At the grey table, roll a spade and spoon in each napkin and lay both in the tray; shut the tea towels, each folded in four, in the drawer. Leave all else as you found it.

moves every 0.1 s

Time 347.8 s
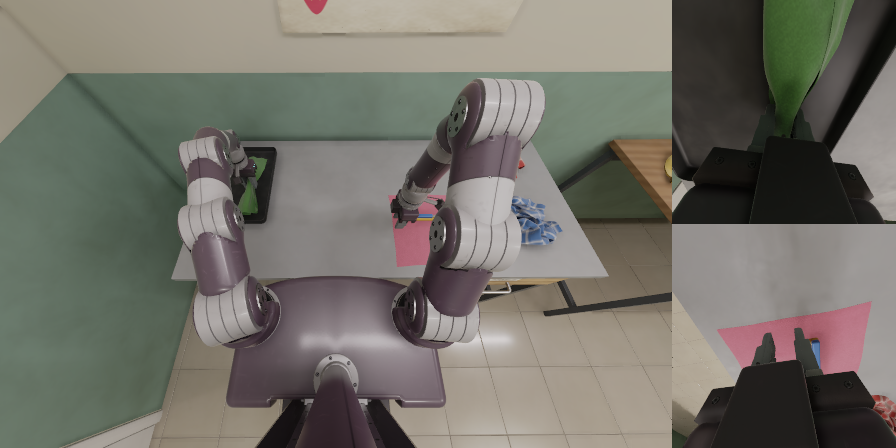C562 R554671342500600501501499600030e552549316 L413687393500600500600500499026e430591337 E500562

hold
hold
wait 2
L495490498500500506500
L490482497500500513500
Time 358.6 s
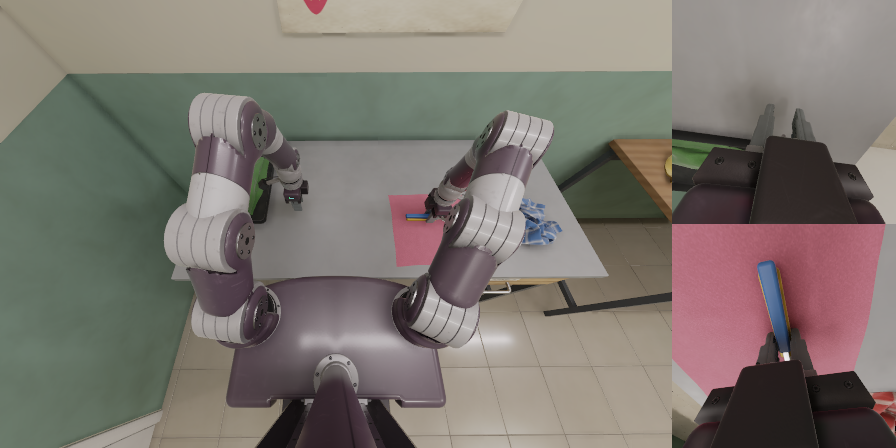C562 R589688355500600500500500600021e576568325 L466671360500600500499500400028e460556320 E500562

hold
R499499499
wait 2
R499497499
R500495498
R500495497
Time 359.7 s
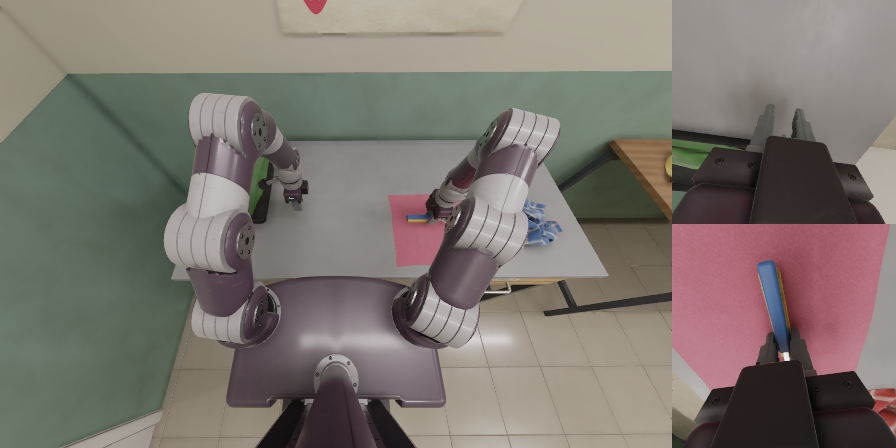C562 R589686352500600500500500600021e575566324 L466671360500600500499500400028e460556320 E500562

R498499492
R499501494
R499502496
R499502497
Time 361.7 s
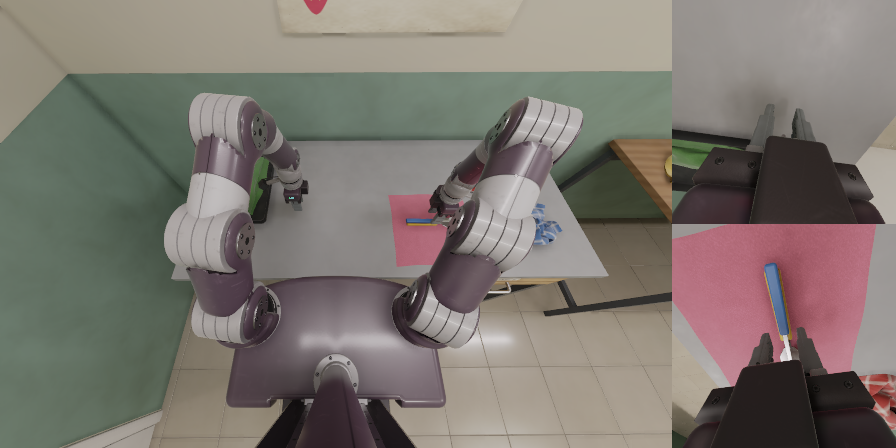C562 R588677350500600500501500600036e574558319 L466671360500600500499500400028e460556320 E500562

hold
R501499501
R507499506
R515500513500500500497
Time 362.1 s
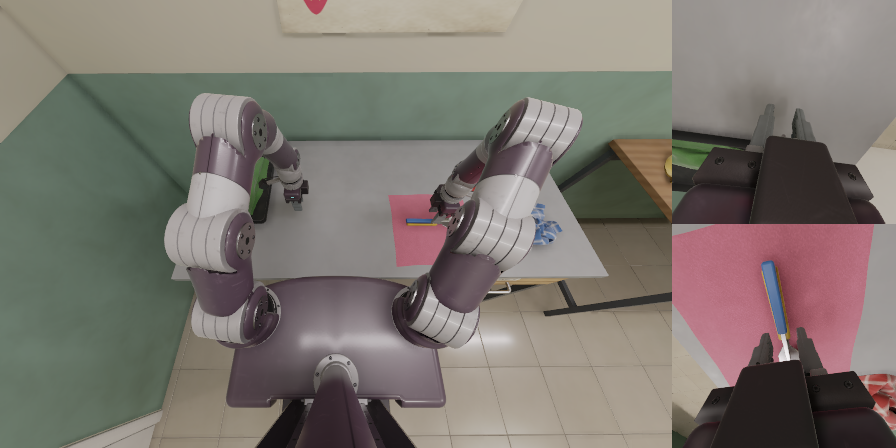C562 R590677351500600500501500600036e574559319 L467672360500600500499500400028e460556320 E500562

R523501519
R529502525
R533502529
R534501529501500499497
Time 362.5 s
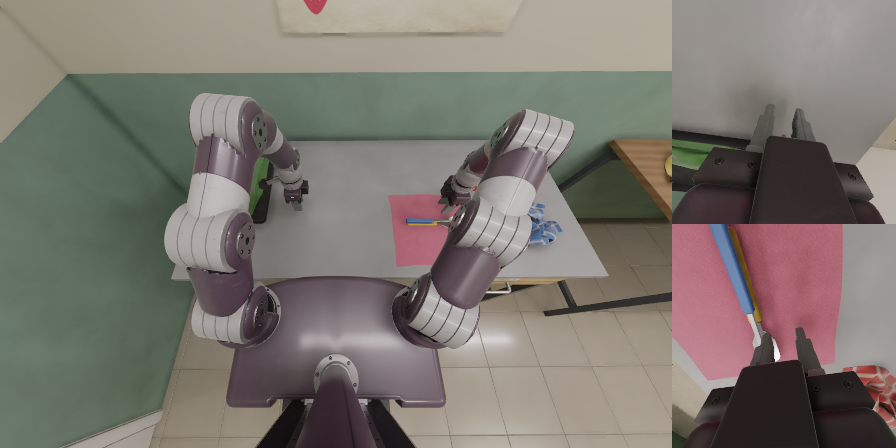C562 R602678362499600500501500600033e580567323 L467672360500600500499500400028e460556320 E500562

R532501528
R530501526
R525501522
R518500516
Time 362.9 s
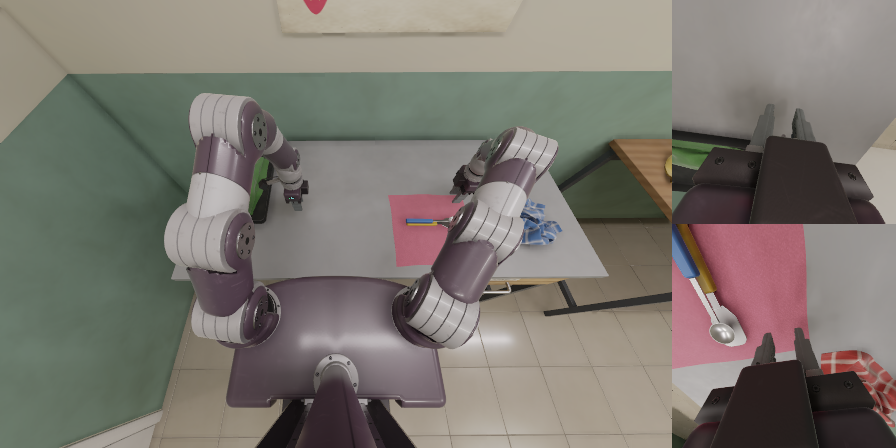C562 R615679374500600500501500600030e586579326 L466672360500600500499500400028e460556320 E500562

R509499508
R502499502501500500497
R499499499501500500497
hold
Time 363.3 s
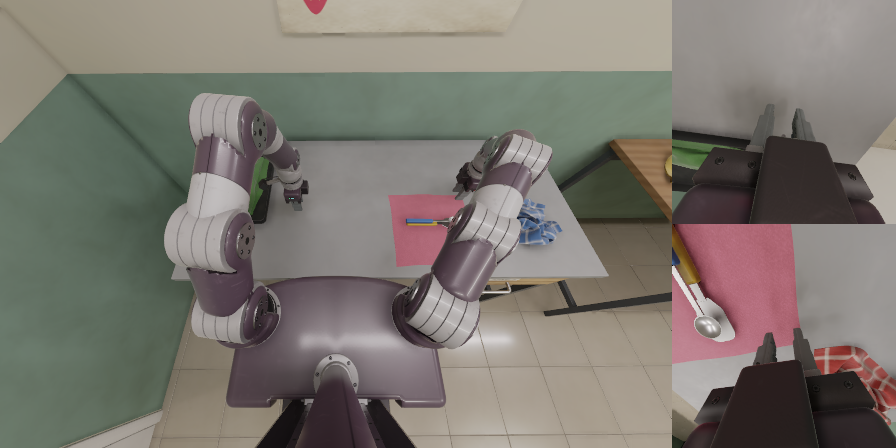C562 R618679376499600501501499600027e587582327 L466672360500600500499500400028e460556320 E500562

L499499499
hold
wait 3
R498499500 B500499500
R496499500 B500497500
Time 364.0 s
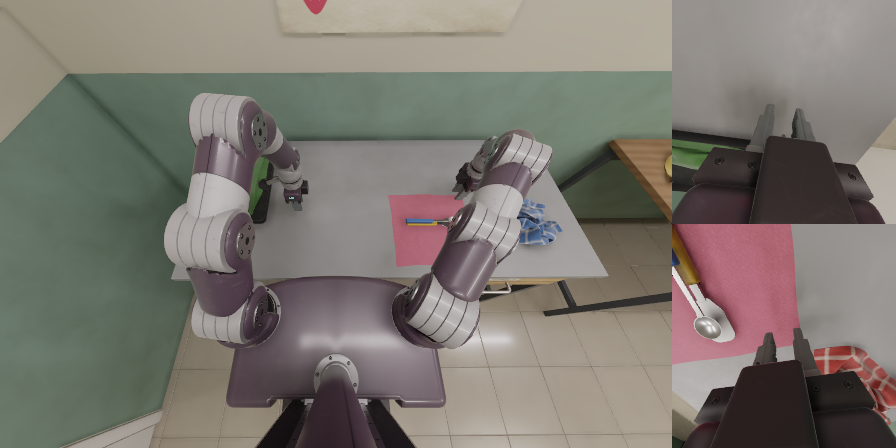C562 R617679376500600501501499600027e587582327 L467672360500600500499500400028e460556320 E500562

R496499499 B500496500
R496499499 B500496500
R495498500 B500496500
R494498500 B500495500
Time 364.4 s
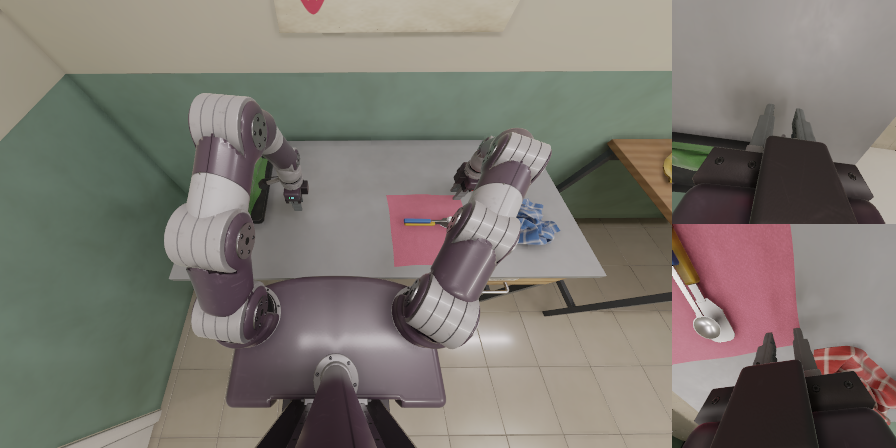C562 R615679376500600501501499600027e586581327 L466672360500600500499500400028e460556320 E500562

R493498499 B499494500
R492499499 B499493500
R492499499 B500493500
R491498500 B500493500
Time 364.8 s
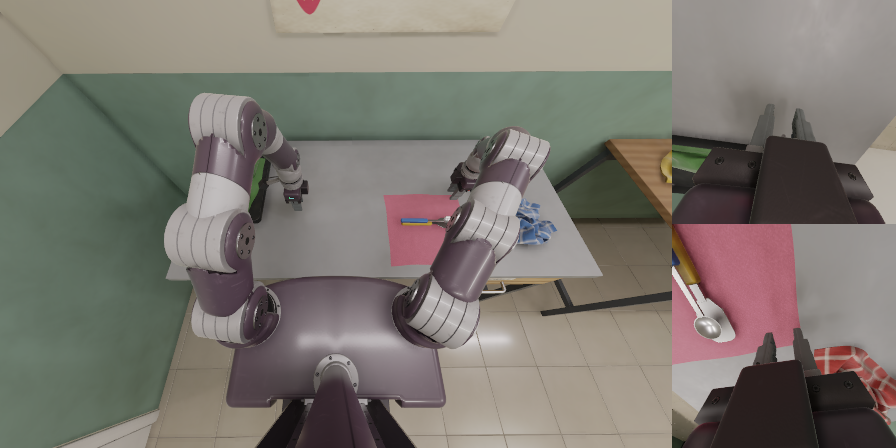C562 R612679376500600501501499600027e584580328 L466671360500600500499500400028e460556320 E500562

R490499501 B500492499
R490499500 B499491499
R490499499 B499490500
R488498499 B500489500
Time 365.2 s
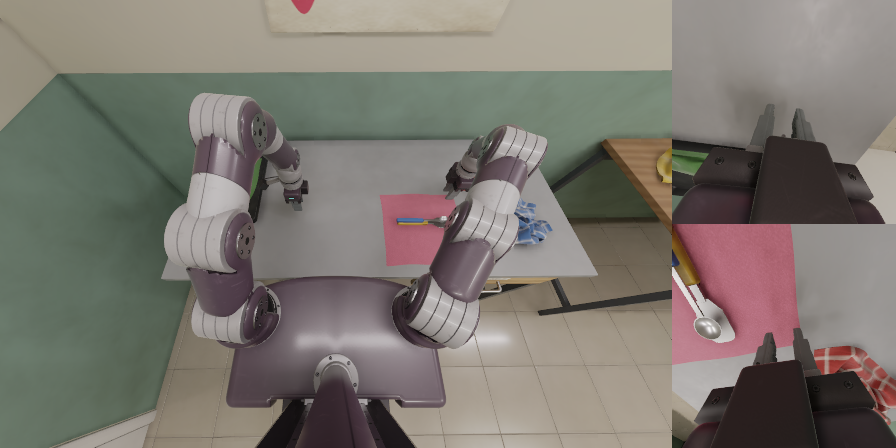C562 R608679377500600501501499600027e582578328 L466671360500600500499500400028e460556320 E500562

R487498500 B500489500
R488499501 B499489500
R486499500 B499488500
R486498499 B500487500
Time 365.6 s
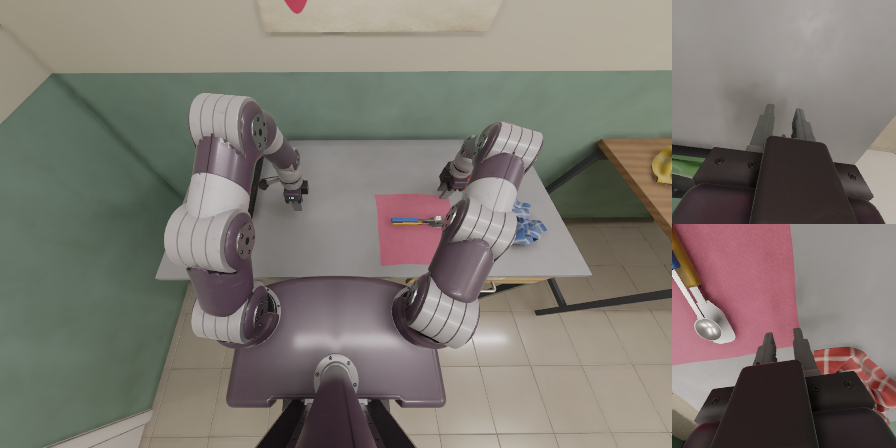C562 R602679377500600501501499600027e579576329 L467672360500600500499500400028e460556320 E500562

R487499499 B500487499
R485500500 B499486499
R484499500 B499486500
R485498499 B499485500
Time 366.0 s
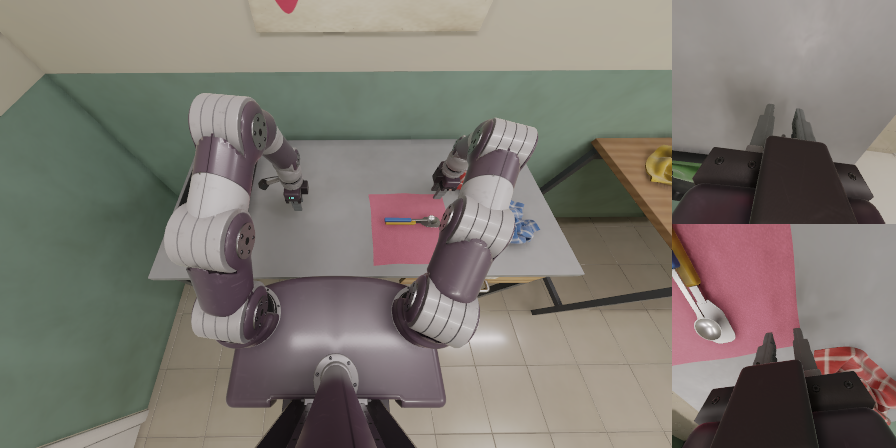C562 R596679377500600501501499600027e575575329 L466672360500600500499500400028e459556320 E500562

R484498500 B499485500
R484499501 B499485500
R483499500 B500484500
R482499500 B500484499
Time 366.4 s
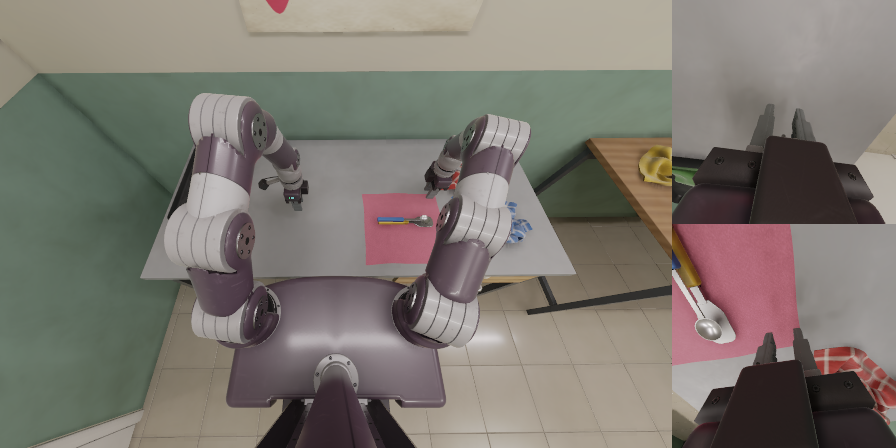C562 R589679378500600501501499600027e572573330 L467672360500600500499500400028e460556320 E500562

R483499500 B499484499
R483499500 B499484500
R482498500 B499483500
R481499500500499500500 B499483500
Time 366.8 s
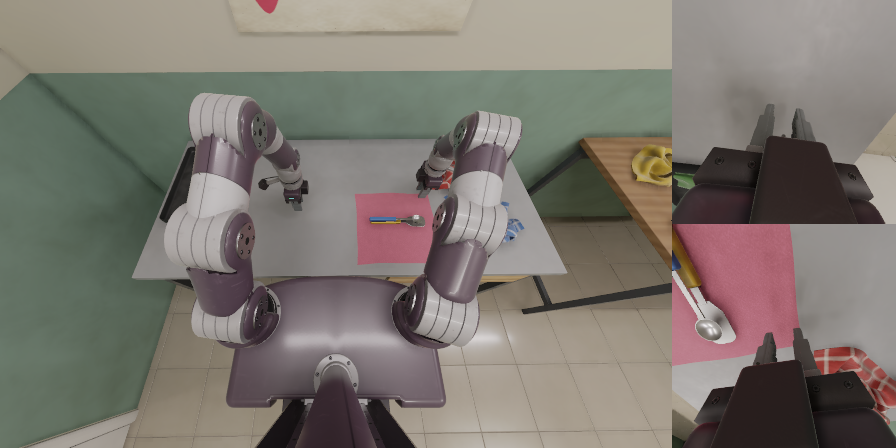C562 R582679378500600501501499600027e567572331 L467672360500600500499500400028e460556320 E500562

R482499500 B499483500
R482499500 B499483499
R482499500 B499483499
R481499500 B499483500
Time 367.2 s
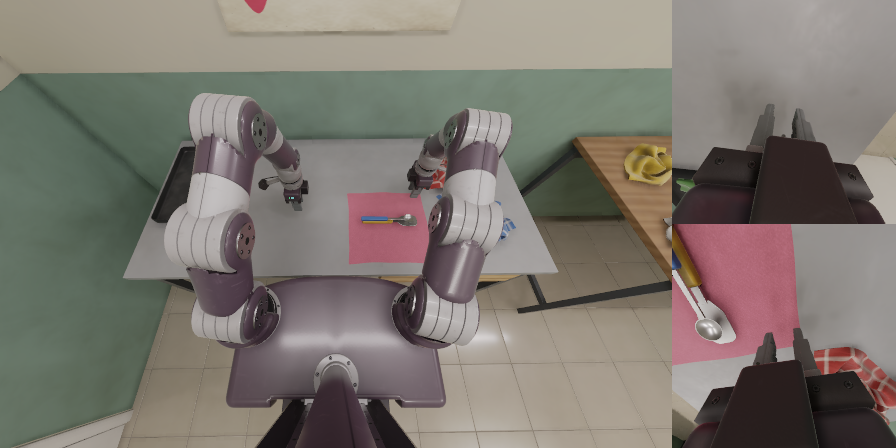C562 R574679379500600501500499600027e563571332 L467672360500600500499500400028e459556320 E500562

R481499500 B500482500
R482499500 B500483499
R483499501 B499483499
R481499500 B499483500
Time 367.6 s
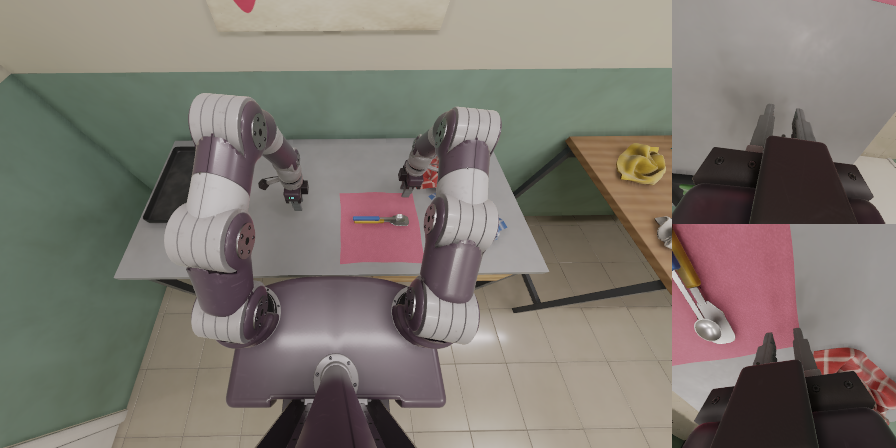C562 R566679379500600501500499600027e558570332 L467672360500600500499500400028e460556320 E500562

R482498499 B499483500
R483499500 B499483500
R483499501 B499483500
R483499501 B499484500
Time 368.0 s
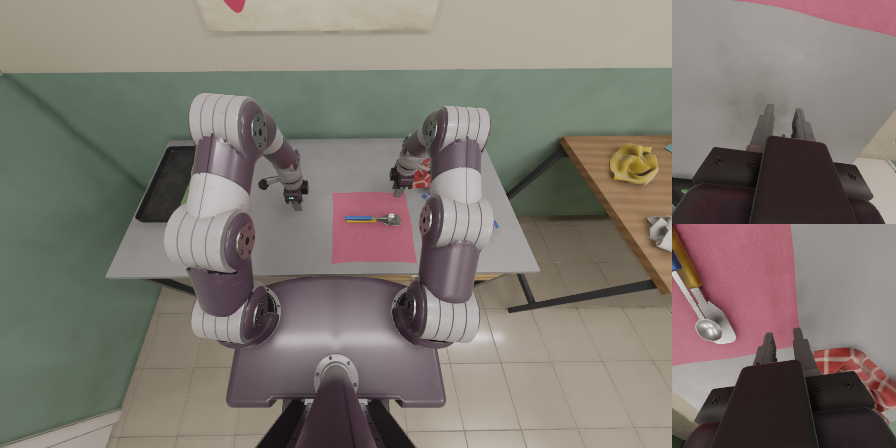C562 R558679380500600501500499600027e553570333 L466672360500600500499500400028e459556320 E500562

R482499500 B499484499
R482499499 B500484499
R484499500 B500484500
R484499501 B499484500
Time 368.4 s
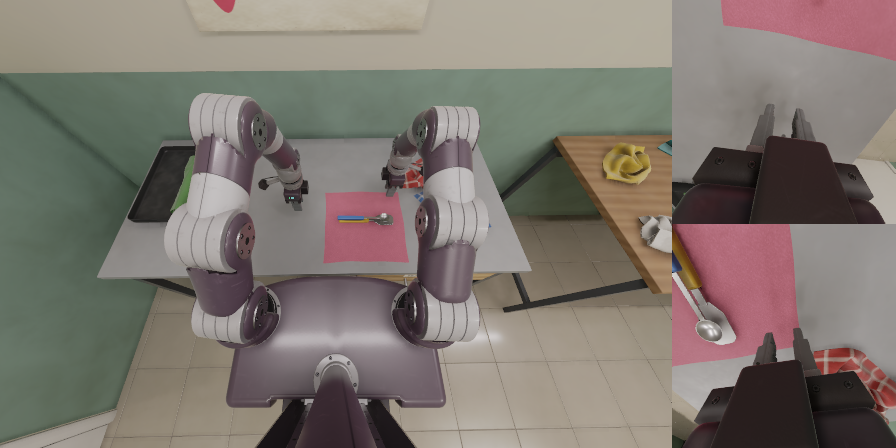C562 R551679380500600501500499600027e549570333 L467672360500600500499500400028e460556320 E500562

R484499500 B499485500
R485499499 B499485500
R485499499 B499486500
R485499500 B499486499
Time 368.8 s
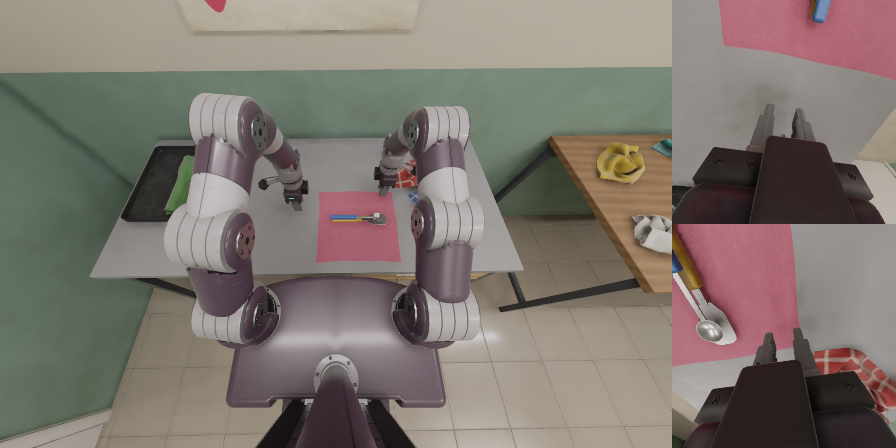C562 R544679380500600501500499600027e545570333 L466672360500600500499500400028e460556320 E500562

R486499500 B500486499
R487500500 B500487500
R487500500 B500488500
R487499499 B499488500
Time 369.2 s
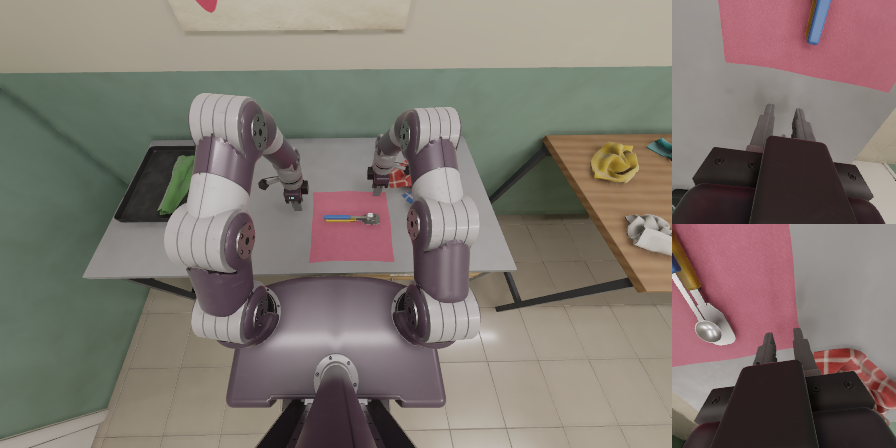C562 R538679381500600501500499600027e541570333 L467672360500600500499500400028e460556320 E500562

R488498499 B499489500
R489498499 B499490500
R490499500 B500490499
R490499500 B500490499
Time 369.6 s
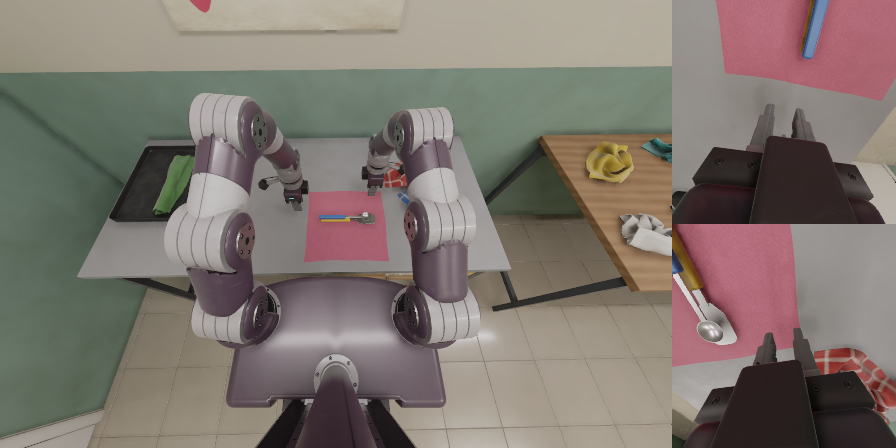C562 R534679381500600501500499600027e539571333 L467672360500600500499500400028e460556320 E500562

R491499500 B500491500
R491499500 B499492500
R492499499 B499492500
R493499499 B500493500
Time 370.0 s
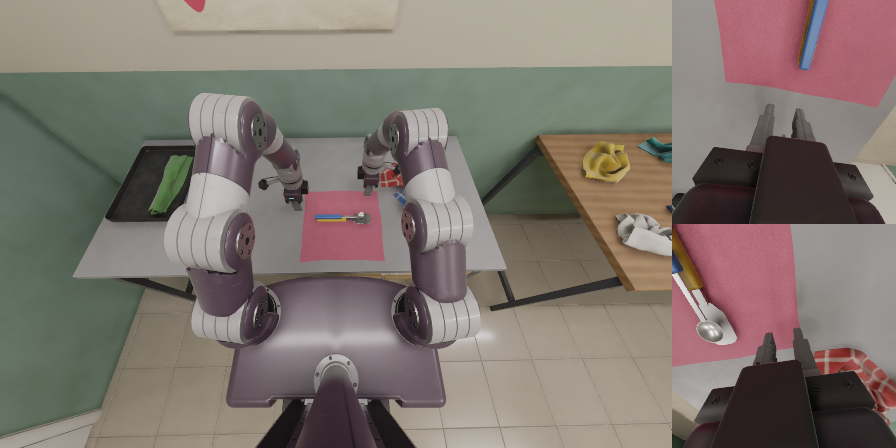C562 R530679381500600501500499600027e537571333 L467672360500600500499500400028e460556320 E500562

R494499500 B500494500
R494499500 B500495500
R495499499 B500495500
R496499499 B500496500
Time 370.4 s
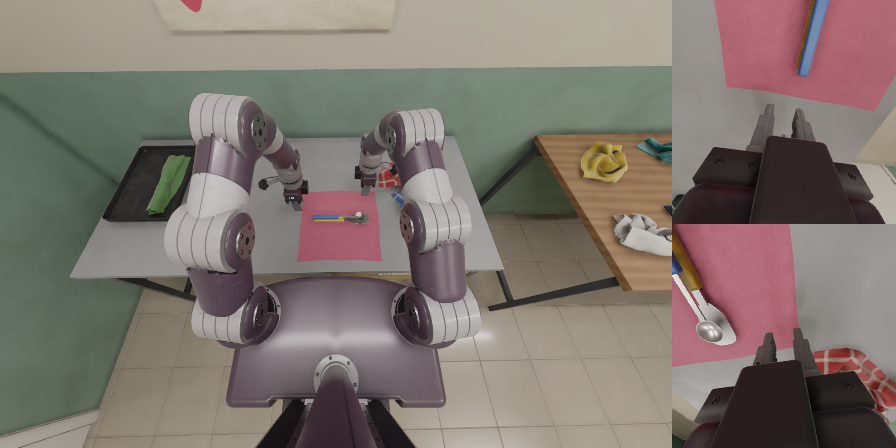C562 R528679381500600501500499600027e536571333 L467672360500600500499500400028e460556320 E500562

R497499499 B500497500
R497499499 B500498500
B500498500
R499499499
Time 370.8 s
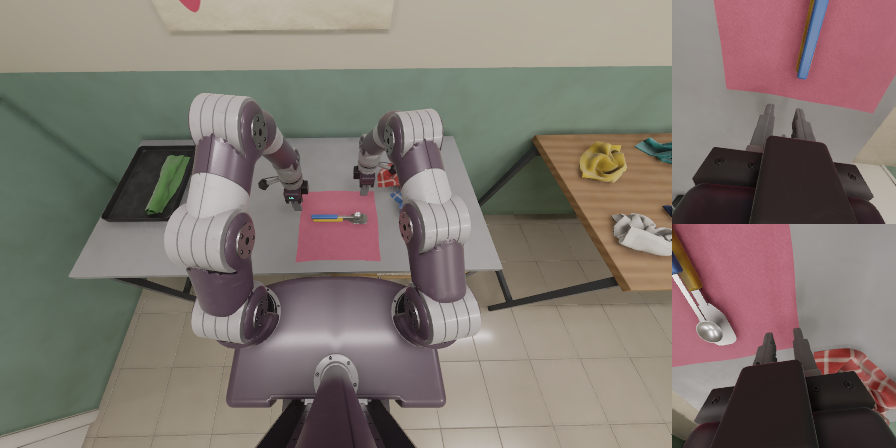C562 R527679381500600501500499600027e535572333 L467672360500600500499500400028e461556320 E500562

hold
hold
R500500499 L502503507
R501502499 L505508515
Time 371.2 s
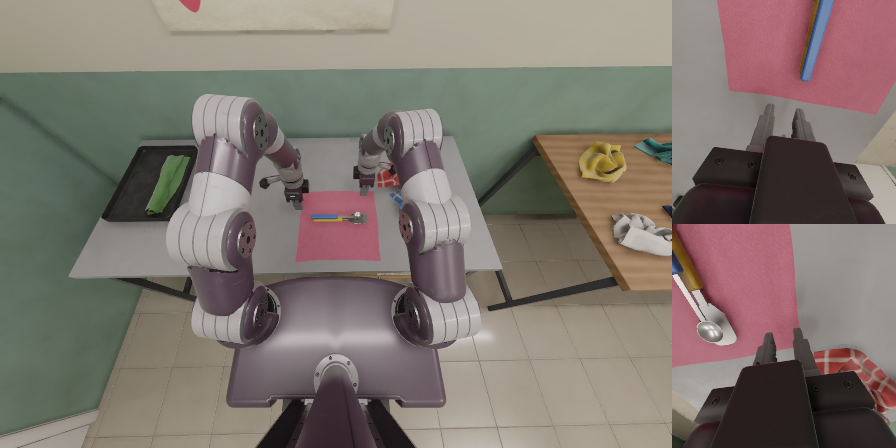C562 R527679381500600501500499600027e535572333 L467673362500600500499500400028e461557321 E500562

R502504500 L507513522
R503505500 L509515527500499500500
R503505500 L510515529
R502505500 L509514528
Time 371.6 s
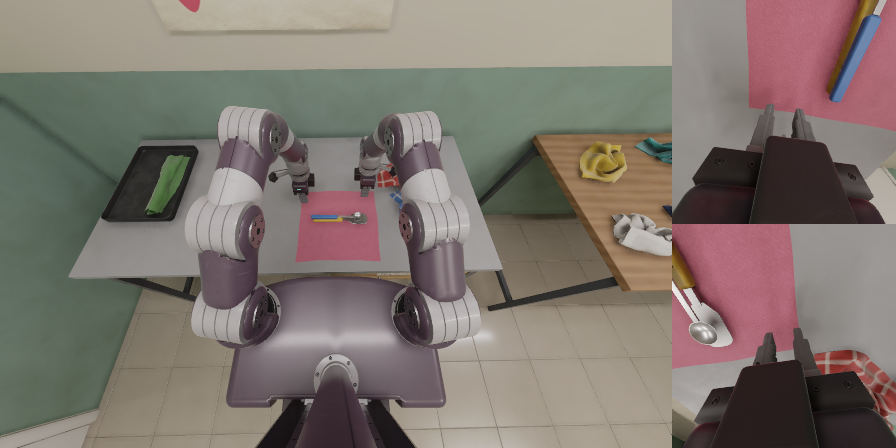C562 R528682381500600501500499600027e535573333 L471680374500600499500499400028e463567329 E500562

R501504499499499500500 L508512524
R501502499 L506510518
R501501499 L503505509
hold
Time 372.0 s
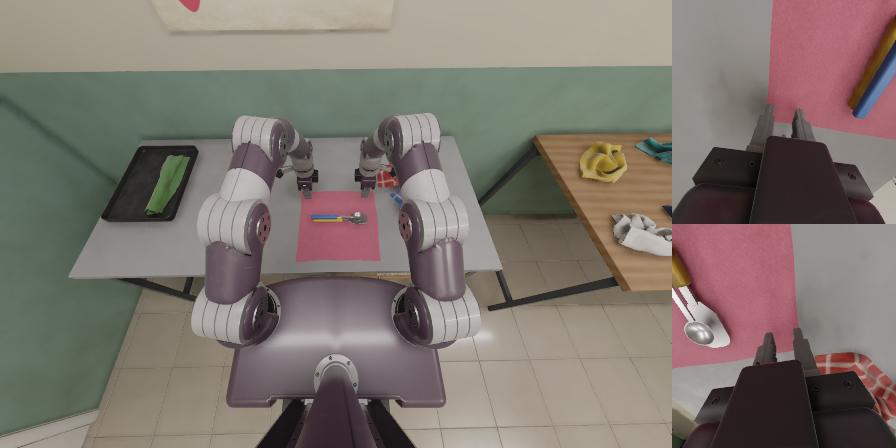C562 R528683381500600500499500600027e536575334 L473683380500600499500499400028e465575333 E500562

hold
hold
hold
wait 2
R501499499 L501499500
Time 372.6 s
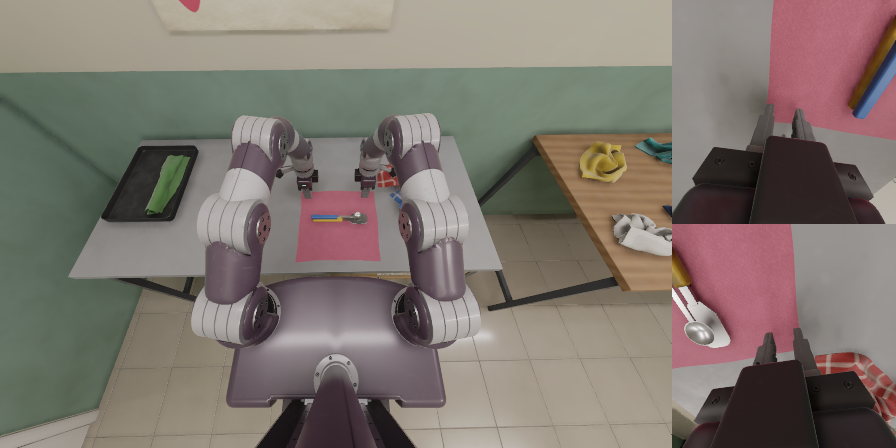C562 R528683381500600500499500600027e536575334 L473683381500600500500500400028e465575333 E500562

hold
L500499499
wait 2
R501501499 L500501500
R503503500 L500504500
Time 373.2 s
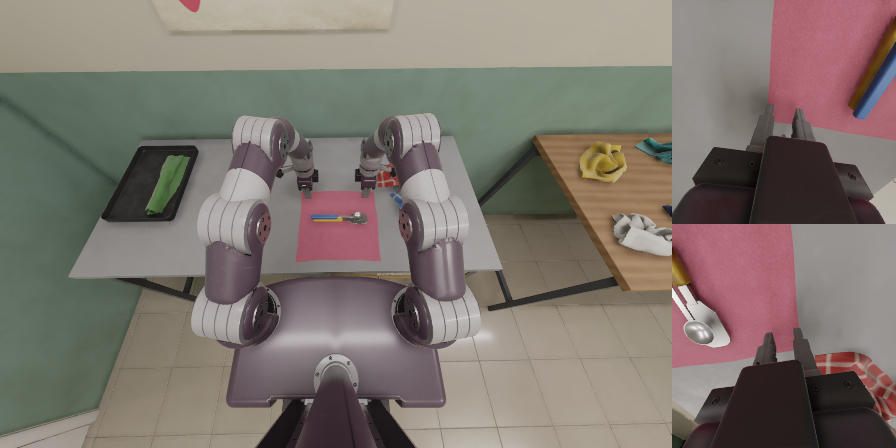C562 R529684381500600500499500600027e536575335 L473684381500600500500500400028e465575333 E500562

R505506501 L499506501
R506507501 L499507501
R506508500 L499508501
R506508500 L499508501
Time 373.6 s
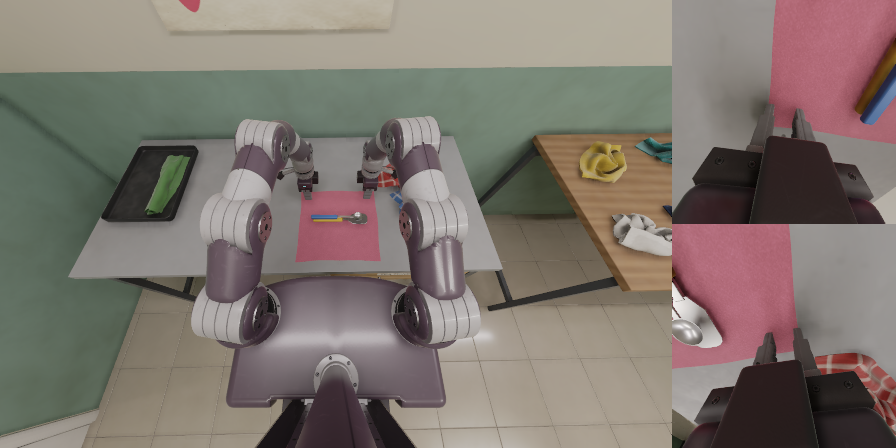C562 R531687382500600500499500600027e537578336 L473687382500600500500500400028e465578335 E500562

R505507501 L499506501
R504505500 L499505500
R502502499
hold
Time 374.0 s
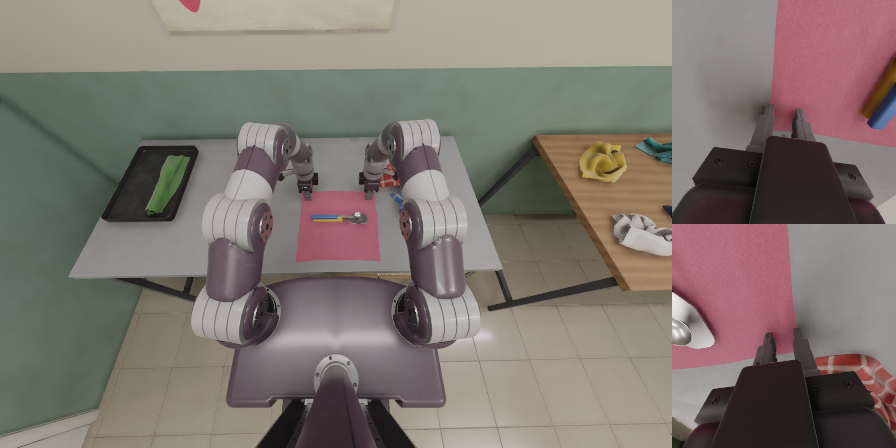C562 R533689383500600500499500600027e538580337 L473689382500600500500500400028e464580336 E500562

hold
R501501498500500500494 L500501499500499500493
R501501498500500500490 L500501498500499500490
R500501497 L500501497500500500494
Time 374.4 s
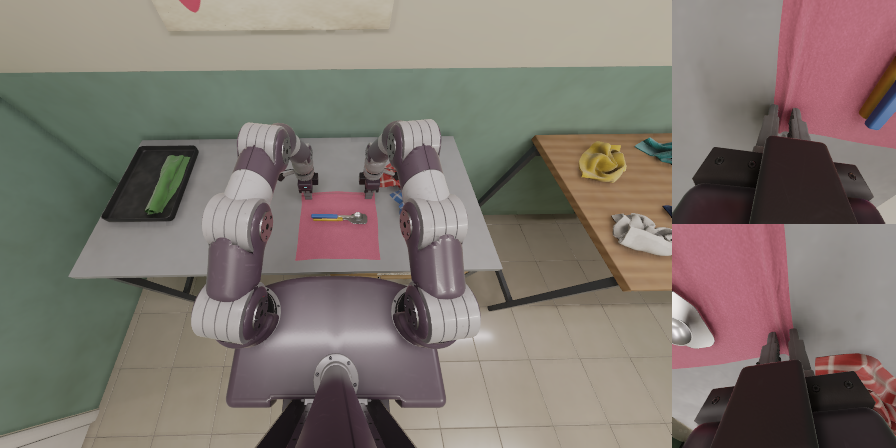C562 R533689383500600500499500600017e538579337 L473689382500600500501500400018e465580336 E500562

R500501497500500500493 L499501497500500500491
R500501497 L499501497
R500501497500500500497 L500501497500500500497
L500501496
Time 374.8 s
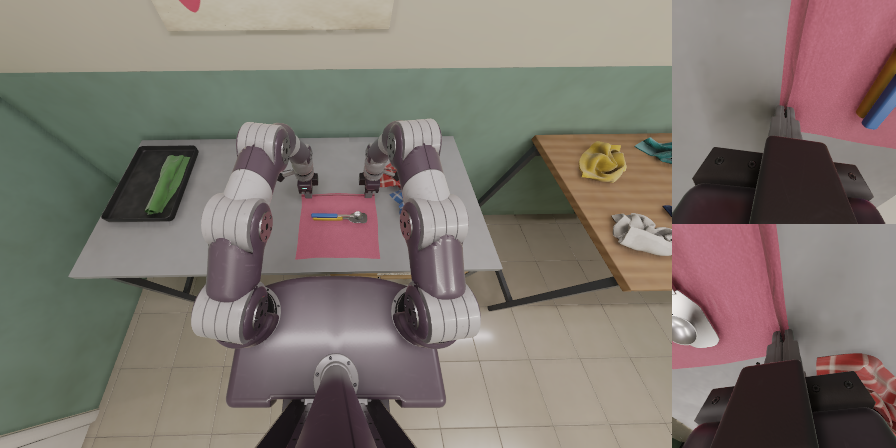C562 R533689382500600500499500600005e538579337 L473689382501600500501500400002e464580335 E500562

R500501497500500500495
R500501496 L499501497
R500501496 L499501496
hold
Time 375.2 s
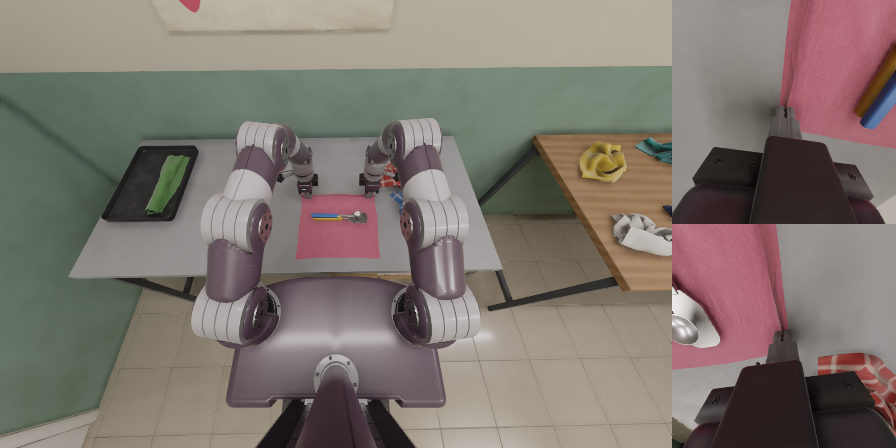C562 R533689381500600500500500600002e538578336 L473689381500600500501500400002e464579335 E500562

L500501498
hold
hold
R500495497 L500495497
R500489495 L500489495
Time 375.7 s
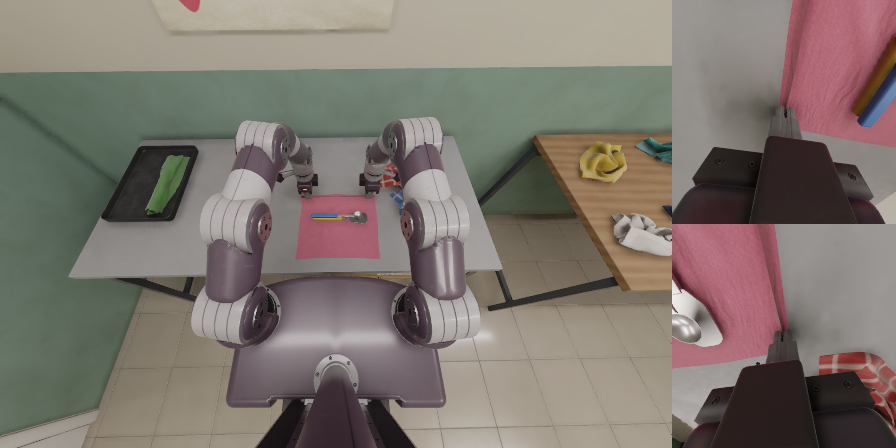C562 R533688380500600500500500600002e538578336 L473688380500600500501500400002e464579334 E500562

R500483494 L500483493
R500481492 L500481490
R500481490501500500500 L500481489501500500500
R500482488503500500500 L500482488503500500500
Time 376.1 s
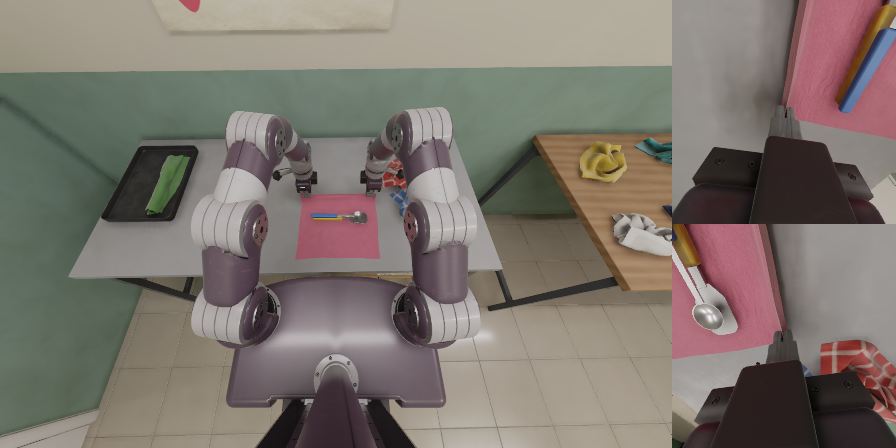C562 R533680377500600502500498600002e539570332 L473680377501600502501502400002e464571331 E500562

R500483486504500500500 L500482486504500500500
R500483484503500500500 L500483484503500499500
R501486483503500501500 L500486483503500499500
R501491483504500501500 L500490482503500499500
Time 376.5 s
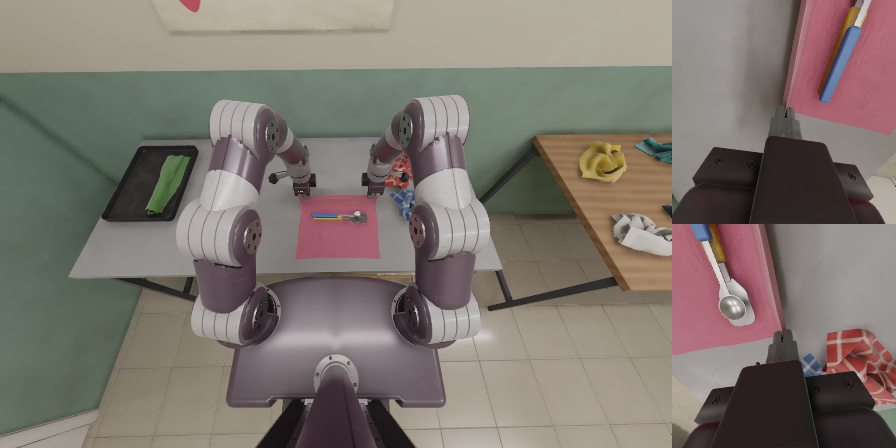C562 R533674371499600508500492600002e539561326 L473674370502600508501508400002e464562324 E500562

R501495484504500500500 L500494483504500499500
R500497483504500500500 L500497482505500499500
R500498483505500501500 L500498482505500499500
R501499482505500501500 L500498481505500499500
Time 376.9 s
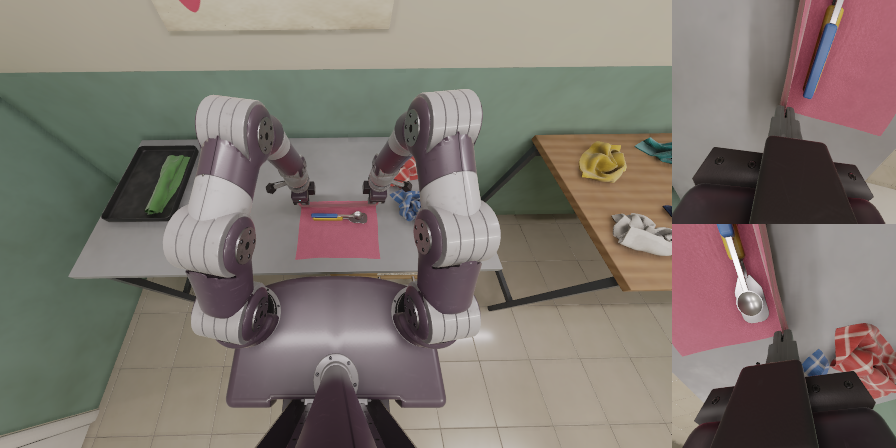C562 R533673364498599515500485599002e539556321 L473673362504599515501515401002e463556319 E500562

R501499483505500501500 L500498482505500499500
R500499484505500501500 L500499483505500499500
R500501485505500501500 L500502483505500499500
R500503485505500500500 L499504484505500499500
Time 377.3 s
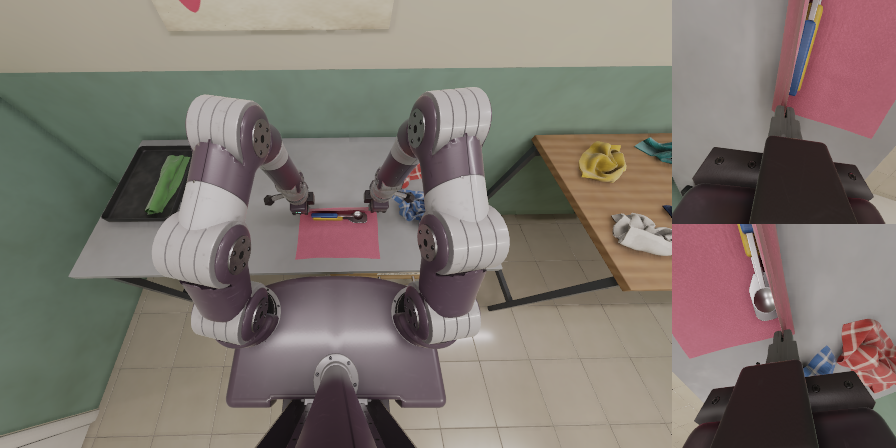C562 R533673357496597522500478597002e539553318 L473673355505597523501523403002e463553314 E500562

R500507486506500501500 L500507485505500499500
R501509487506500501500 L501510486505501499500
R501510488505500501500 L500512487505501499500
R500510490505500501500 L500511489505500499500
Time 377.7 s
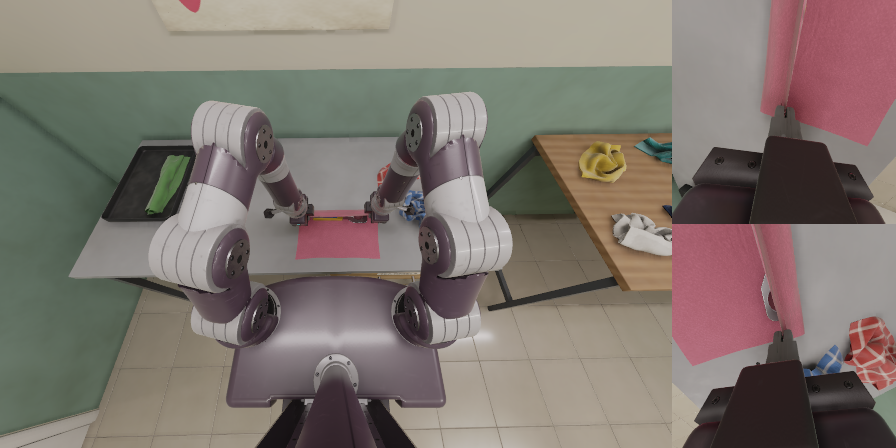C562 R533678352495595530500470595002e539555318 L473678350507595530501530405002e464555314 E500562

R500511492505500501500 L500511491504499499500
R500510493504500500500 L500511492504500499500
R500510494504500500500 L500512493504500499500
R500510494504500501500 L499512494503500499500
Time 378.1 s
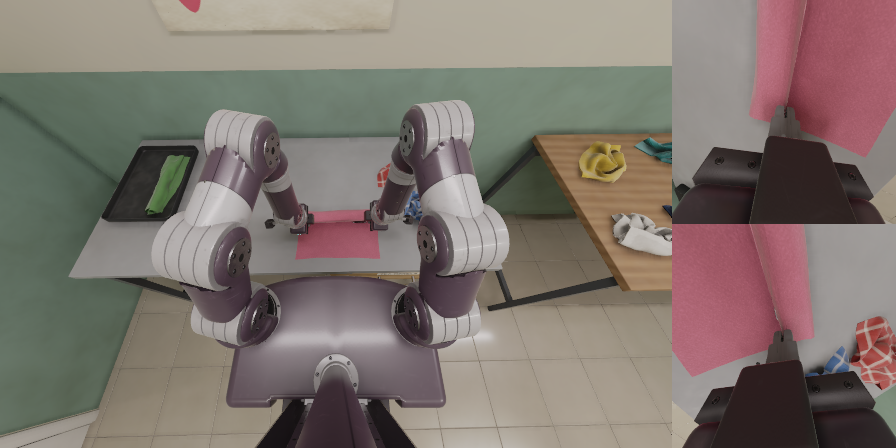C562 R533683349494593536501464593002e538559320 L473683347508593536502536407002e465560316 E500562

R500509495504500501500 L500509495503500499500
R500506497504500501500 L500506497504500499500
R500503498
hold
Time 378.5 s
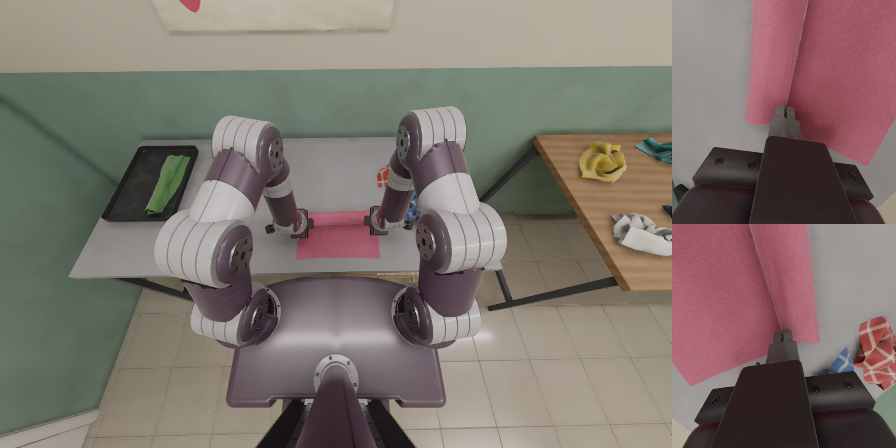C562 R533685348493591540501460592002e538563322 L473686346509591539502539408002e466564317 E500562

L500499499
hold
R500499500500500500510 L500500499500500500506
R500500500500500500507
L500500499500500500508
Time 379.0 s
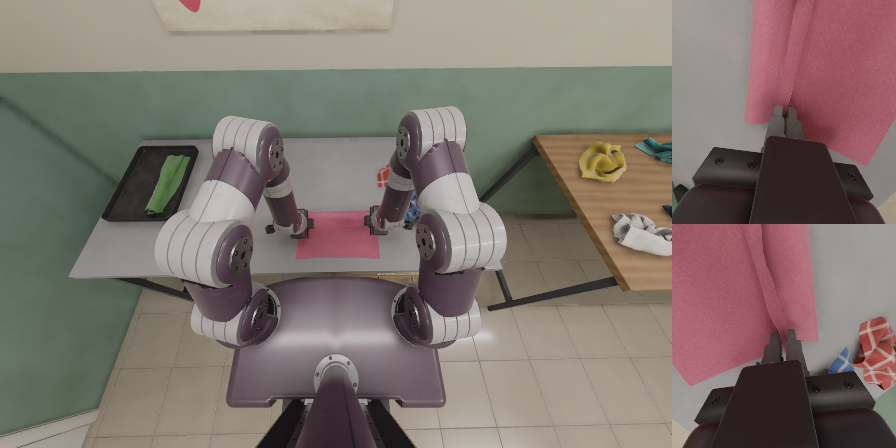C562 R533685348493591540501460592008e538563322 L473686346509591539502539408006e466564318 E500562

R500500498500500500506
R499500497500500500509 L500499498
R499495495497500499500 L500495495497500500500
R500490492494500499503 L500490492494500501506
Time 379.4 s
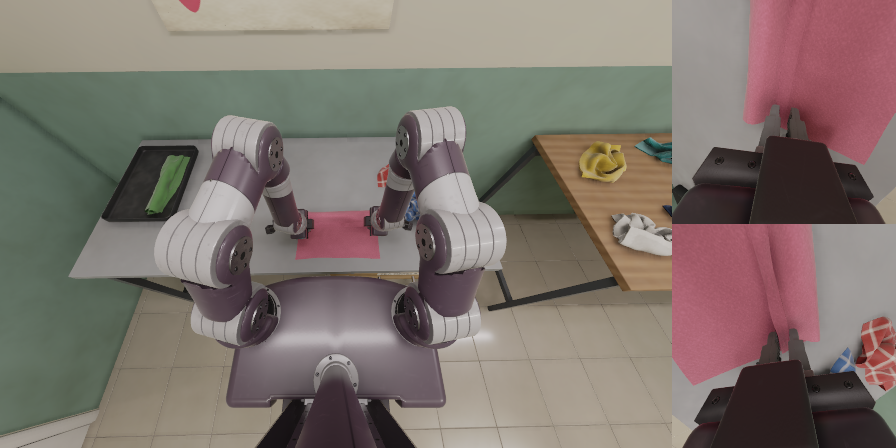C562 R533685347494592538501462592017e537562322 L473685345509592537502537407014e466563317 E500562

R500487489492500499500 L499487490493500502500
R500488486492500499500 L500488487492500502500
R500493483491500499500 L501493483491500502500
R500499478490500498504 L501499480491500502504
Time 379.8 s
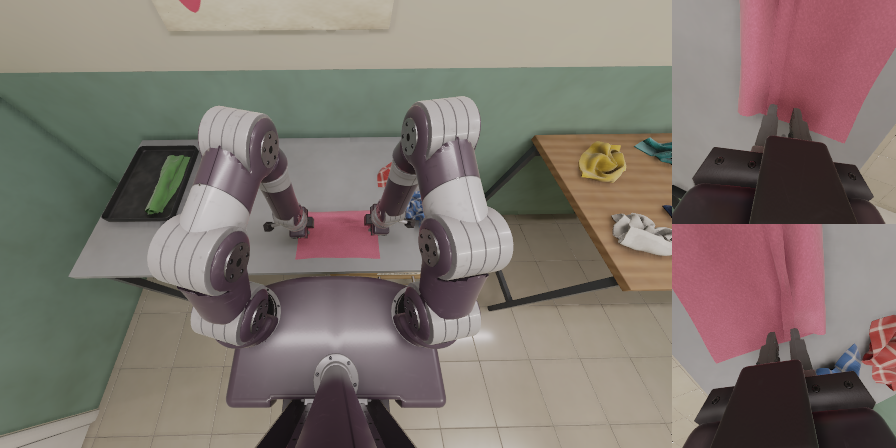C562 R533680342495596526500474596020e537556318 L473681340507596526501526404020e466557313 E500562

R499502474491500498500 L501502476490500502500
R499503471491500498500 L501502473490500502500
R499503468490500498500 L501502471491500502500
R499503469490500499504 L501502472491500502504
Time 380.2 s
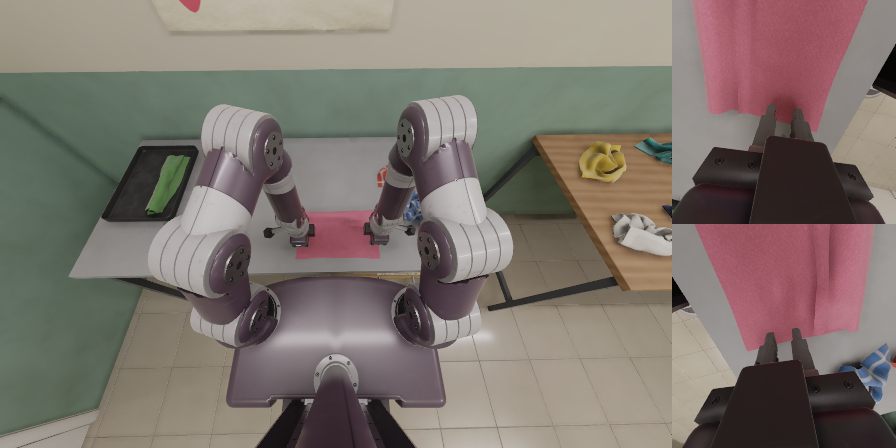C562 R533682329498599512500488599024e535555316 L473682328503599512501512401024e468556312 E500562

R500503473490500499500 L501502475490500503500
R500502479491500498500 L500502481491500503500
R500501488 L500501489494501501500
R500500495498500500500 L500500496
